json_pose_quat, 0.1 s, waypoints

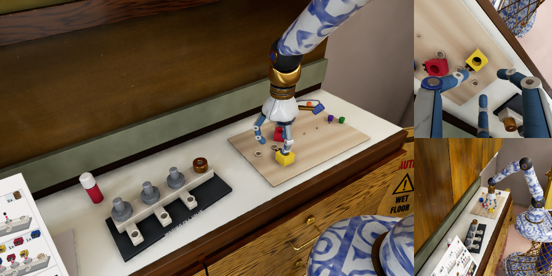R 419 -175 95, 1 0 -100, 15 99 0, 60, tips 0 -38 146, 33 18 147, -32 19 147. Base. Camera 198 358 562, 53 -58 -62, -78 -61 -9
{"arm": {"position": [0.419, -0.175, 0.095], "rotation": [0.003, 0.075, 0.997, 0.001], "gripper": 0.060, "thumb": [0.000, -0.038, 0.146], "index": [0.033, 0.018, 0.147], "middle": [-0.032, 0.019, 0.147]}, "base": [0.000, 0.000, 0.000]}

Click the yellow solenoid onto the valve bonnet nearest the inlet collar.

{"arm": {"position": [0.399, -0.196, 0.078], "rotation": [0.001, -0.018, 1.000, -0.002], "gripper": 0.059, "thumb": [0.000, -0.037, 0.146], "index": [0.033, 0.017, 0.147], "middle": [-0.032, 0.020, 0.147]}}
